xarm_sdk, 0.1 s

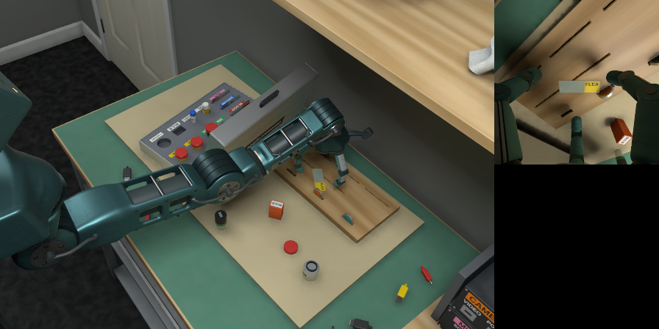R 740 12 928, 0 -1 -100, -88 -48 0, 100, tips 0 -63 153, 48 28 152, -49 28 153. Base. Camera 92 -593 1900, 38 55 -75, 83 -55 1
arm.set_servo_cartesian([740.1, 11.9, 928.3, 179.8, -0.3, -61.4])
arm.set_gripper_position(576)
arm.move_thumb(0.0, -63.1, 152.6)
arm.move_index(48.4, 28.0, 152.5)
arm.move_middle(-48.6, 28.0, 152.6)
base.move(0.0, 0.0, 0.0)

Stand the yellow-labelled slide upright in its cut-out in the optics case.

arm.set_servo_cartesian([740.2, 11.9, 926.5, 179.8, -0.3, -61.4])
arm.set_gripper_position(466)
arm.move_thumb(0.0, -54.5, 152.6)
arm.move_index(38.4, 22.0, 151.0)
arm.move_middle(-38.6, 22.0, 151.1)
